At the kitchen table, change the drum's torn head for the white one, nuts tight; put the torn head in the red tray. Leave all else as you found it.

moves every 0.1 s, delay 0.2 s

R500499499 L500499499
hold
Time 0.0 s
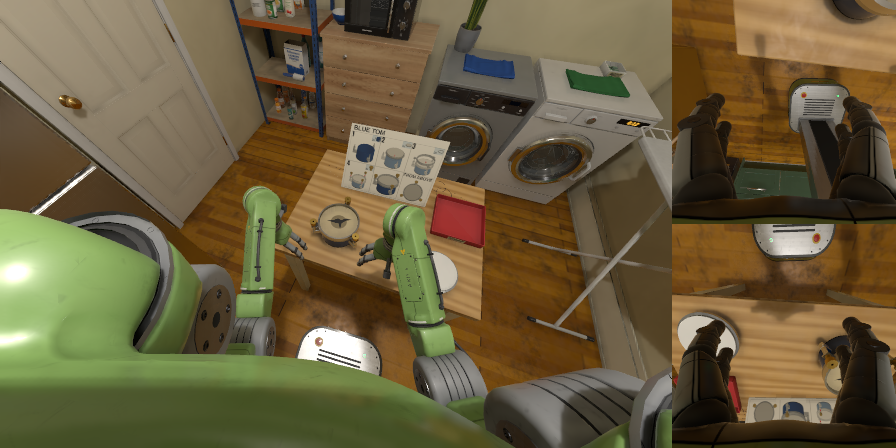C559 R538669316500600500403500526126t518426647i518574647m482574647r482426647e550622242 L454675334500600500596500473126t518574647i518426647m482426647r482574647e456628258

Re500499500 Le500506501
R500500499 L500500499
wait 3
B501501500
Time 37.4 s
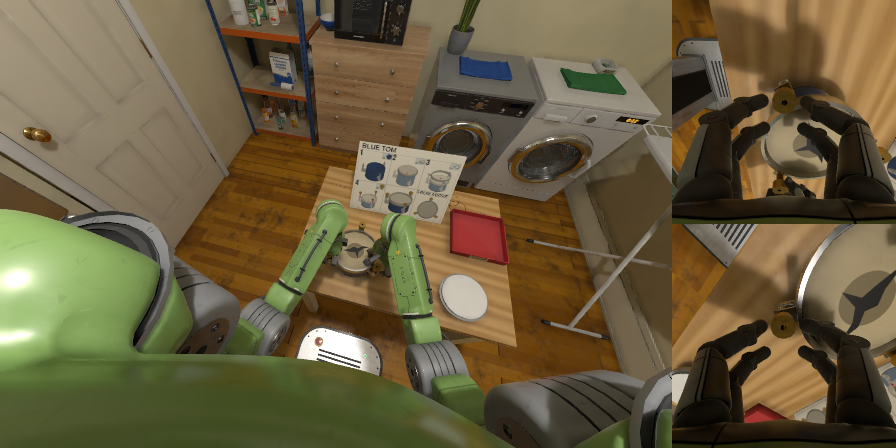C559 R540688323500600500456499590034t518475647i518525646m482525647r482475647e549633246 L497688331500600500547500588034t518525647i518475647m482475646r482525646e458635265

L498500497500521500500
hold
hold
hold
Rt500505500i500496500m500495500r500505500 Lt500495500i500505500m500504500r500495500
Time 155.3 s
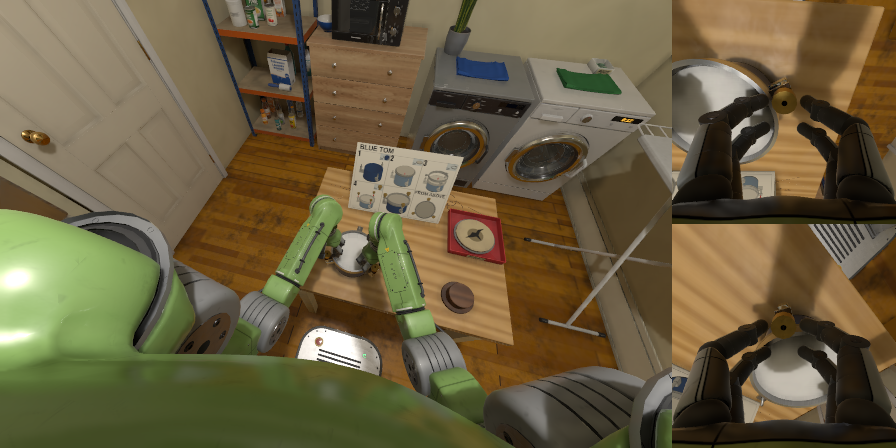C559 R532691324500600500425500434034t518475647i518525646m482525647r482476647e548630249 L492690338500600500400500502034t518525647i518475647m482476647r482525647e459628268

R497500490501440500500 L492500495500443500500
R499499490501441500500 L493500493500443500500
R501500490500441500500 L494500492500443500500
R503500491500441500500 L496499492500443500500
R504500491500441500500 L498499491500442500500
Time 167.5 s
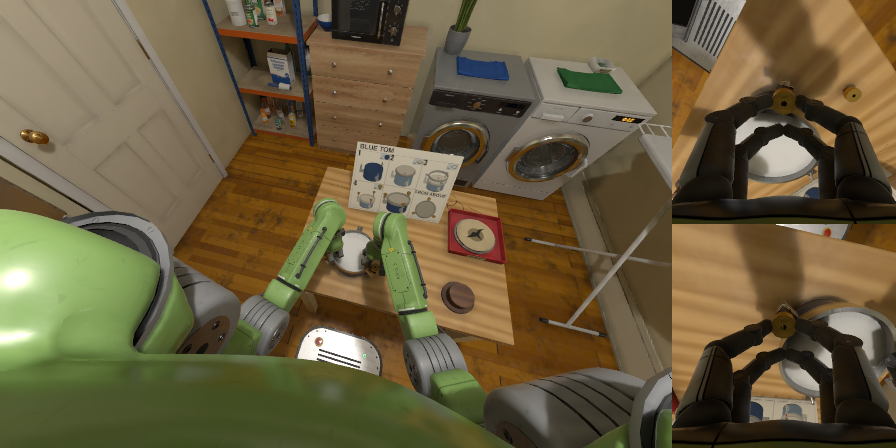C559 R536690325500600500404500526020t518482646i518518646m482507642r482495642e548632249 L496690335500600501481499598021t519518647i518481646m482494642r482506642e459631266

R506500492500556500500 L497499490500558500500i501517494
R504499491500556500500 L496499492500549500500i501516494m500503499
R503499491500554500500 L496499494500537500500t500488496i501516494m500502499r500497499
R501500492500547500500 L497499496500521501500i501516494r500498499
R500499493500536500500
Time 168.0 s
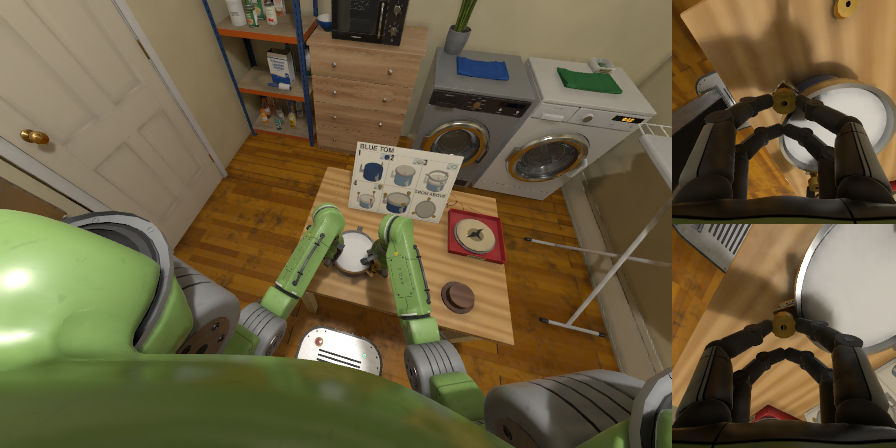C559 R539690322500600500472500596020t518482646i518519646m482507642r482495642e549635245 L495690331501600500571499570021t519518647i518481646m482493642r482507643e457634263

R500499496500521501500 L500499499500501500500i501514495m500502499
L500499499t499488495i501513495m500501499r500499499
R500499499500501500500 Lt499489496i501513496
Li501513496m500500501r500500499
Rt500510496i500485494m500494497r500506497 Lt500491497i501510497m500501500r500499500
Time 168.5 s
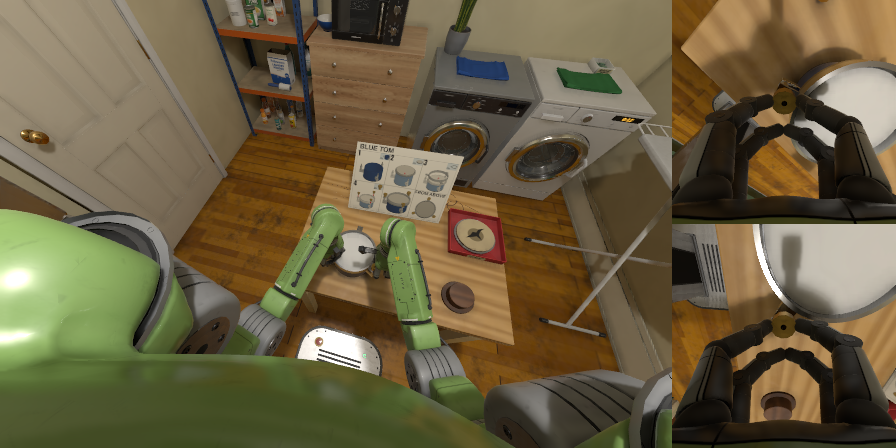C559 R539690320499600501516500599020t518482646i518518646m482507642r482495642e549637244 L494690330501600500580499561021t519519647i518481646m482493642r482507642e457634263

R500499499500499500500t500504499i500495498m500498499r500502499 L500499499500499500500t500497499i500504499m500501500
R500499499500497500500t500499500i500501500m500501500r500499500 L500499499500497500500t500501500i500500499m500500499r500500501
R500499500500493500500t500499500i500501500m500501500r500499500 L501499499500493500500t500501500i500499500m500499500r500501500
R500500501500487500500t500498500i500501500m500502500r500498500 L501499500500487500500t500502500i500498500m500498500r500502500
R500500503500476500500t500498500i500502500m500502500r500498500 L502499502500475500500t500502500i500498500m500497500r500503500
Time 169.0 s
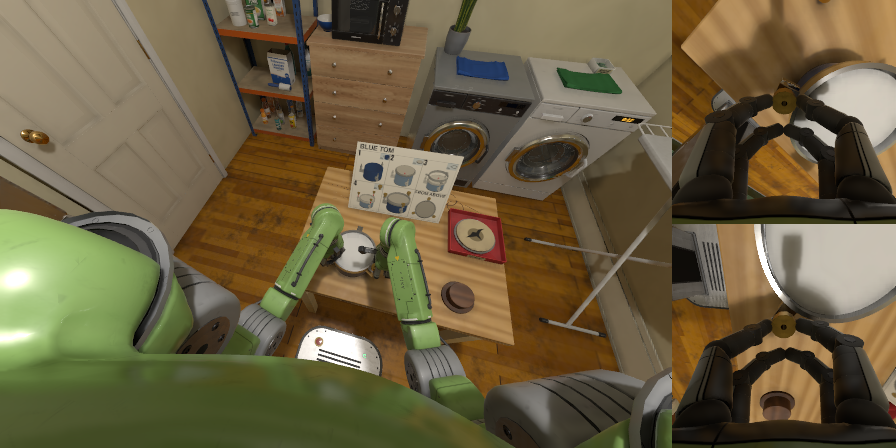C559 R539690320500600500513500599024t518480646i518520646m482508643r482494643e549636244 L495690330501600500577500563024t519521647i518480647m482492643r482507643e457634263

R499500505500464500500t500494500i500505500m500508501r500492501 L503500504500464500500t500505499i500494500m500491501r500509501
R498499506500454500500t500496500i500505500m500512503r500486503e499492507 L503500506500453500500i500495500m500488502r500512502e502499503
R496499506500447500500i500502500m500512503r500486503e499491508 L503499507501445500500t500502499i500498500m500488503r500512503
R495500506500444500500m500509502r500489502 L501499508500441500500m500491503r500509503
R493500505500443500500m500505501r500494501 L499500508500441500500
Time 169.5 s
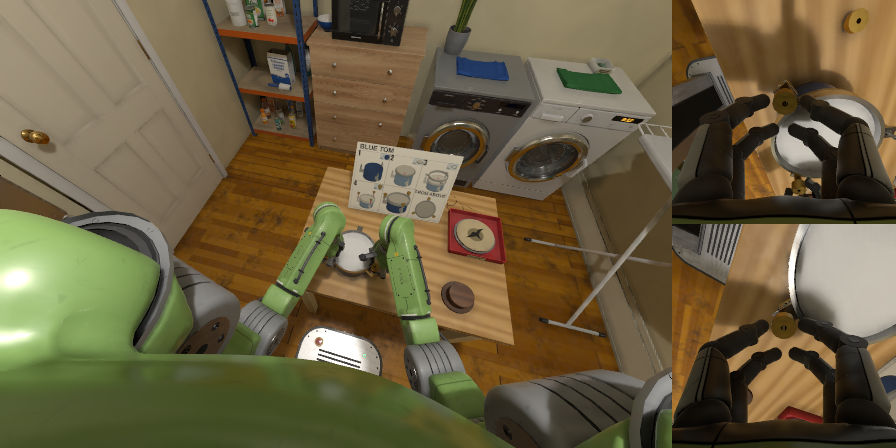C559 R539691323500600500453500588034t518475647i518525647m482517645r482484644e549634248 L496691333500600500526499597035t519526647i518475647m482483644r482517644e459633266

R492499503500443500500m500503501r500497501 L497500507500441500500m500497501r500503501
R491498502500443500500r500498501 L495499507500441500500
R492499499500444500500 L494499505500441500500
R492500498500443501500 L493499504500441500500r500501500
R492500496500443501500 L492499502501441500500
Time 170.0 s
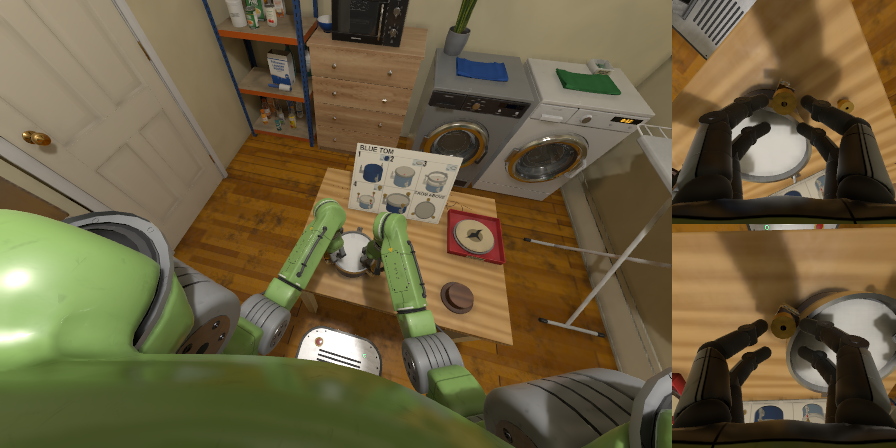C559 R535692326500600499400501504033t518475647i518525647m482524647r482475646e548633250 L495691337500600500427500568034t519526646i518475647m482476647r482524647e460630268

R492499495500443500500 L491499501501441500500
R493499493501443500500 L491499498500441500500
R495499493501443501500 L491500496500441500500
R497500491500444500500 L492500494500441500500
R498500490500444500500 L493499493500441500500
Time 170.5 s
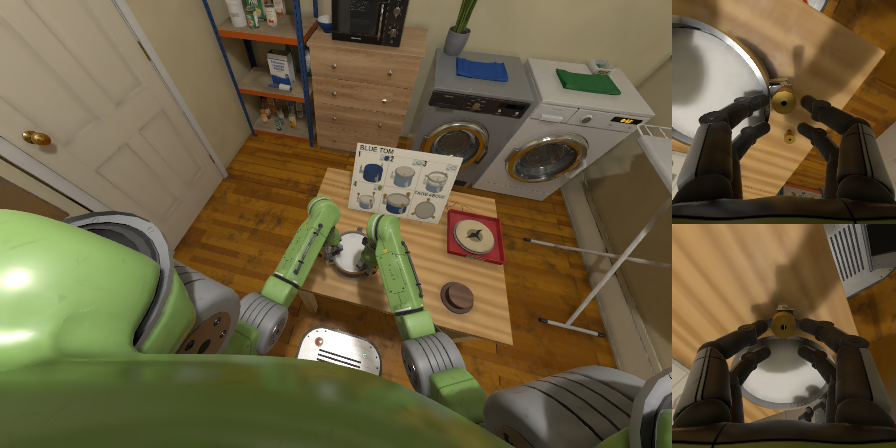C559 R531692323501600500447500415033t518475647i518525647m482525647r482475647e548630248 L490691338500600500406500466034t519526646i518475647m482476647r482525647e459626267

R500499490500443500500 L495499492500441500500
R502499491500443500500 L497500491501441500500
R503499492500443500500 L499500491501441500500
R505500492500444500500 L500500490500441500500
R507500493500444500500e501498495 L502499490500441500500e498496494
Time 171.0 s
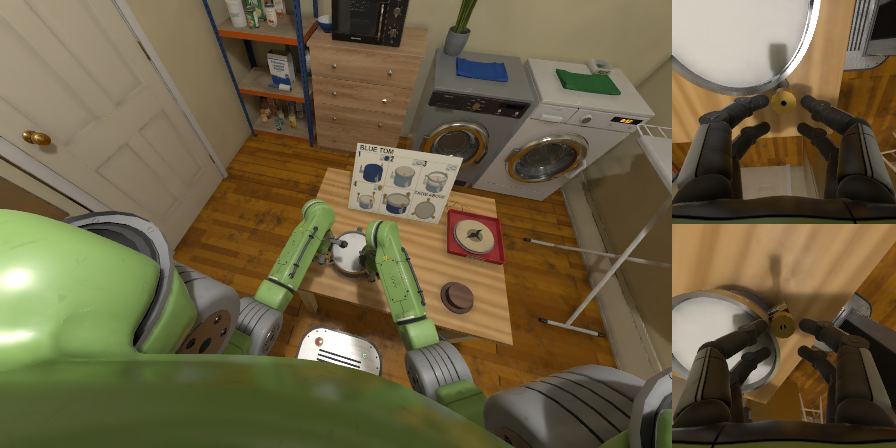C559 R531692319501600500546500411033t518475647i518525647m482525647r482475647e548628244 L487692334500600500486500401034t519526646i518475647m482476647r482525647e457622263

R508500495499443500500 L504499491500441500500
R508499497500443501500 L505499493500441500500
R508499498500444501500 L506500493500442500500
R507499499500452500500 L506500495501451500500
R506499500500463500500 L505499497501463500500
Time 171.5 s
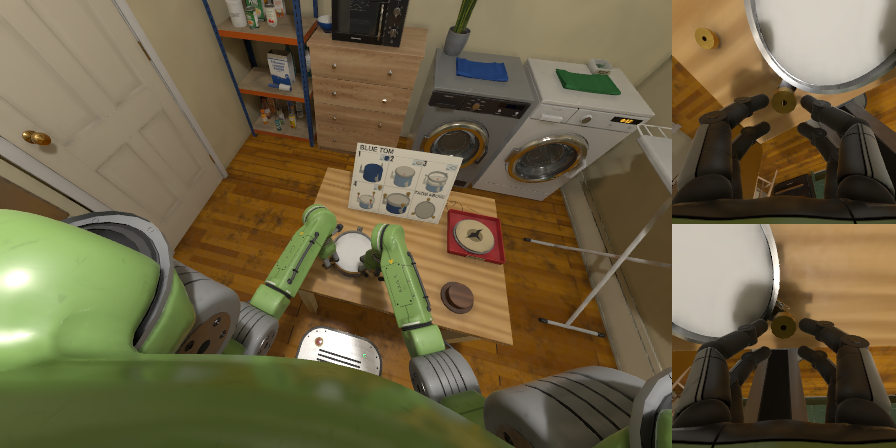C559 R535691317500600500600500495033t518475647i518525647m482525647r482475647e549626241 L489691330500600500581500441034t519526646i518475647m482476647r482525647e456619262

R503500500500480500500 L503499498500479499500
R501500500500493500500
L500500499500499500500
hold
hold
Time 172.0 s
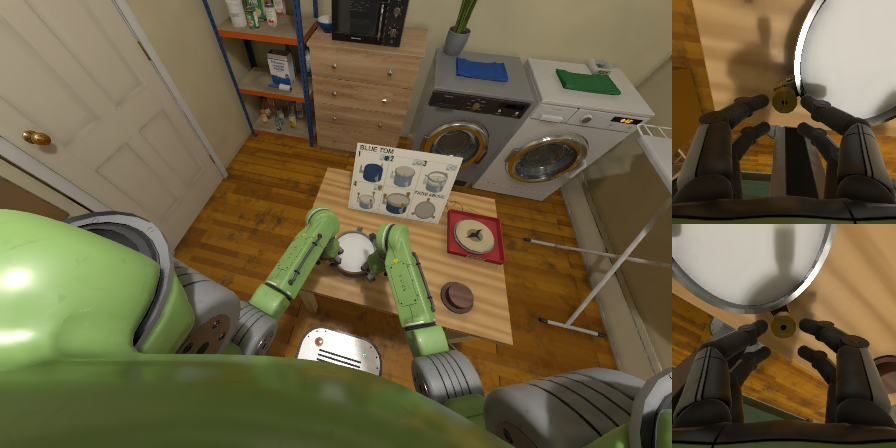C559 R537691317500600500592500539033t518475647i518525647m482525647r482475647e549625241 L491691329500600500599500483034t519526646i518475647m482476647r482525647e456618261

Rt500503500i500497500m500497500r500503500 Lt500498500i500503500m500503500r500497500
Rt500505500i500495500m500495500r500505500 Lt500492500i500505500m500505500r500495500
R499499498i500495500m500495500r500505500 Lt500496500i500505500r500495500
Rt500505500i500495500m500495500r500505500 Lt500496500i500505500m500505500r500495500
R500499499t500505500i500499500m500495500r500505500 Lt499500500i500502500m500502500r500498500
Rt500504499i500492498m500494498r500506498 Lt500494498i500508497m500507497r500493497
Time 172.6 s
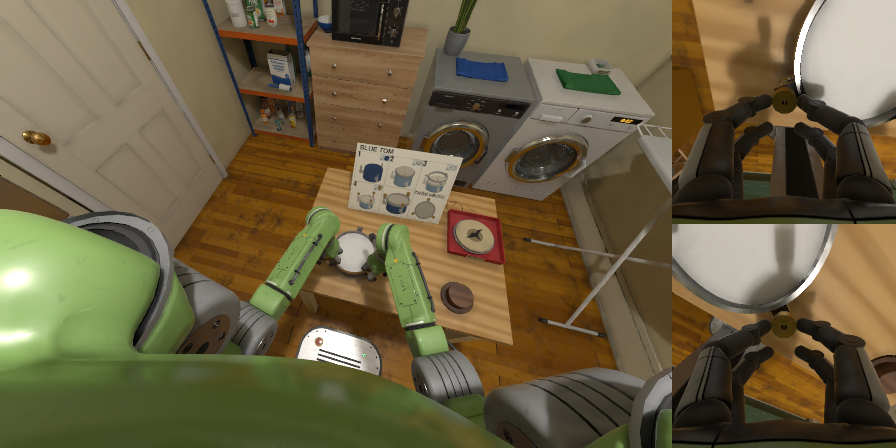C559 R536691317500600500592500539025t518480647i518521647m482519647r482480647e549625241 L491691329500600500599500483025t519521647i518480647m482480647r482520647e456618262

Rt500509496i500485494m500488495r500512495 Lt500489496i500515494m500513494r500486494
Rt500513494i500478491m500483492r500517492 Lt500486495i500520492m500517493r500482493
Rm500487494r500513494 Li500518493r500487495
Rt500515495i500479492m500491497r500509497 Lt500486495i500520493m500508498
Rr500507498
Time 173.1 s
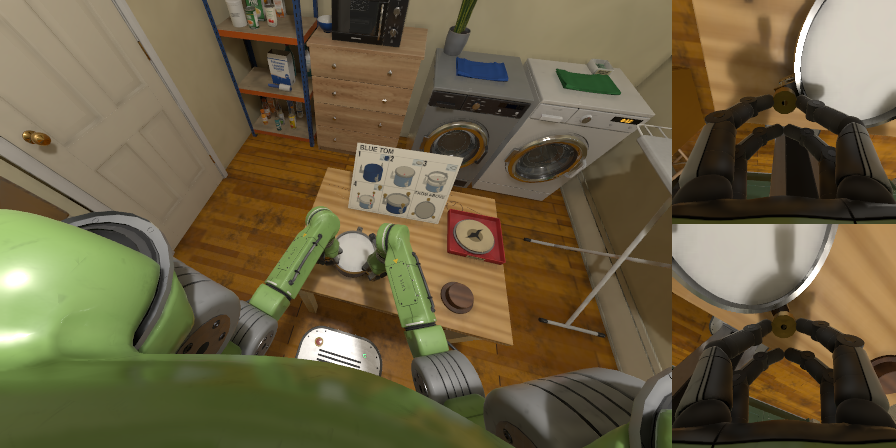C559 R537691317500600499592500539022t518481646i518519646m482506642r482494642e549625241 L491691329500600500599500483021t518519646i518482646m482494642r482506642e456618261

hold
Li500520492
hold
R499499499500502500500 L500499499500502500500
R498499498500514500500 L498499499500514500500
R496499498500528500500 L496500500500528500500
R494499499501541499500 L494500502500541500500
R492499499501551499500 L494499504500551500500
R492499501500555500500 L494499505500555500500
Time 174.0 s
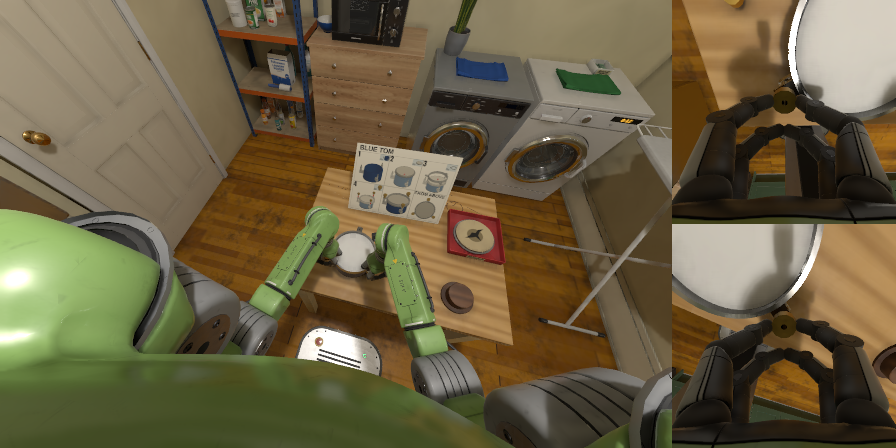C559 R535691317500600499599500512022t518481647i518520646m482506642r482494642e549626241 L490691330500600500590500456020t518518646i518482646m482494642r482506642e456619261

R493499503500555501500 L496500506500556500500
R494499504500555500500 L497500507501556500500
R494499505500556500500 L499499507501557500500
R496499506501556500500 L501499507500557500500
R498499506501556500500 L502500507500556500500
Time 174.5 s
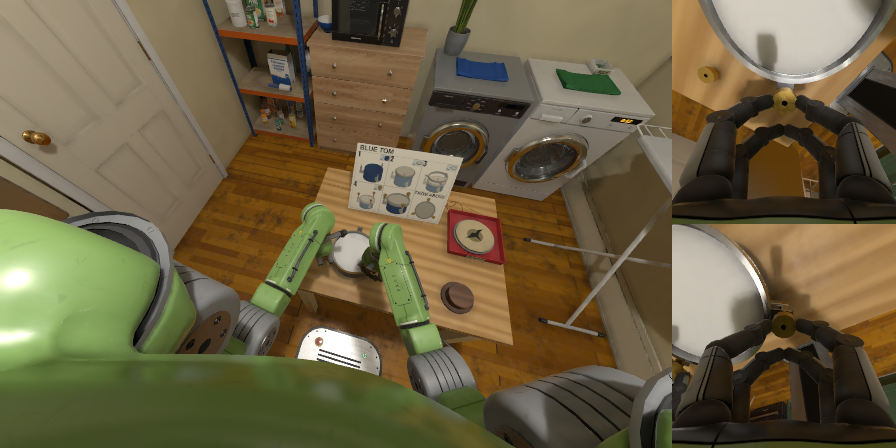C559 R532691318500600500564500423022t518481647i518520646m482506642r482494642e549629244 L487692333500600501511501401020t518518646i518482646m482494642r482506642e457622263

R499499507500555500500 L504499506500556500500
R501500507500555500500e499502506 L506499505500556501500e503509508
R503499506500556500500 L507500504500556501500
R504499506500556500500t501514494i500480493m500494497r500506497 L508500502500557500500
R505499505500555500500 L508500500500557500500
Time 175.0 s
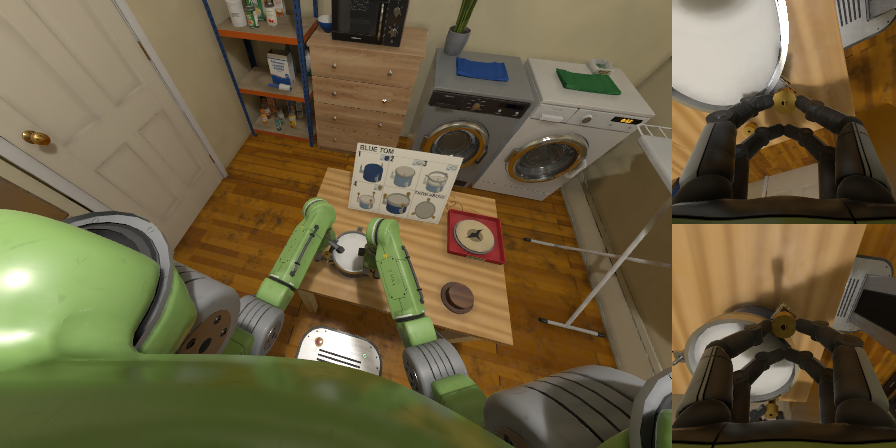C559 R531691322500600501467501405022t518481647i518519646m482506642r482494642e548631247 L489691337500600500420500440020t518518646i518482646m482494642r482506642e459625267

R506499504500556500500 L508499499500556500500
R507499502500556500500 L508499497500556500500
R508499501500555500500 L508500495500556500500
R508499499500556500500 L507500494500557500500
R508499497500556500500 L506500493500556500500
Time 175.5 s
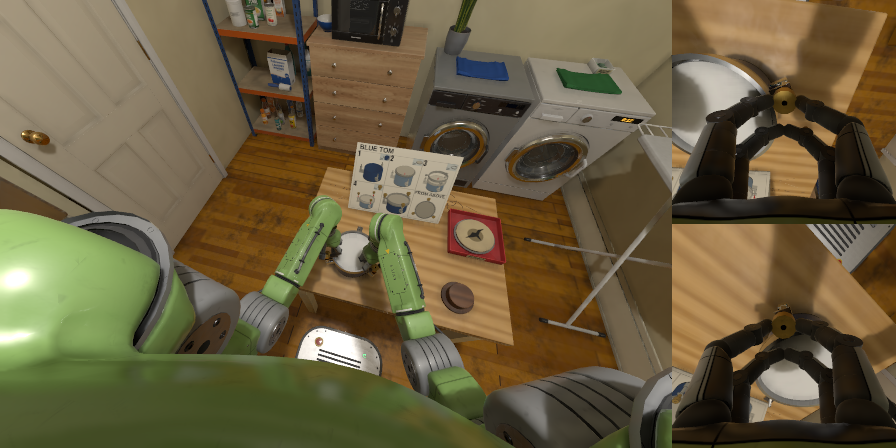C559 R534691325500600500402500478021t518481646i518519647m482506642r482494642e548634249 L493691338500600500408500538020t518519646i518482646m482494642r482506642e459628268

R508500496500555500500 L504500491500556500500
R507500495500554500500 L503500491500555500500
R505499494500550500500i500479492m500493497r500507497 L501500491500550500500
R504499494500543499500 L500500492500543500500
R503499495500536500500 L499500493500536500500
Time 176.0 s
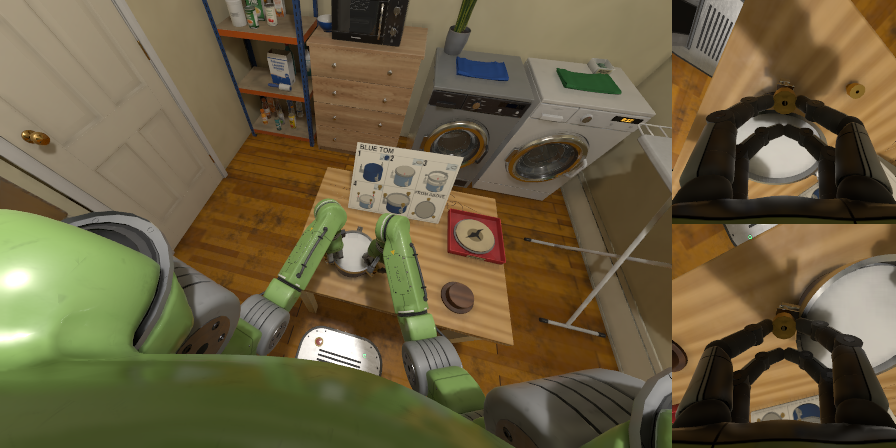C559 R538691324500600500430500571021t518482646i518519647m482506642r482494642e549636247 L496691334500600500484500599020t519519646i518482646m482494642r482506642e459631266

R502499495500529500500 L498500494500530500500
R501499495500523500500 L498499496500523500500
R501500496500518500500 L499499496500517500500
R500500497500510500500 L499500497500510500500
R500499498
